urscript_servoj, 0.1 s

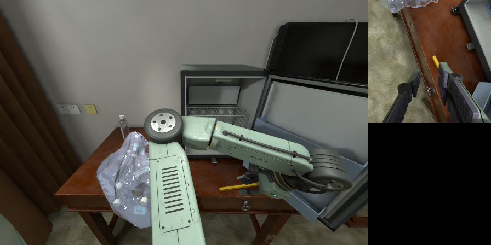R joints -51 115 80 130 -96 -108 -1, 608 6 161, 21 50 -84, 94 14 32, 30. Torso joints 605. Base. Camera 235 45 592, 76 44 -48, 50 -87 0
servoj([-0.8871, 1.9986, 1.4032, 2.2687, -1.6834, -1.8919, -0.0124])
rq_move(191)
set_torso([0.605])
set_base([0.000, 0.000, 0.0000])

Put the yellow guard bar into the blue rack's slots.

servoj([-0.9003, 1.9619, 1.4137, 2.2253, -1.6790, -1.8674, -0.0065])
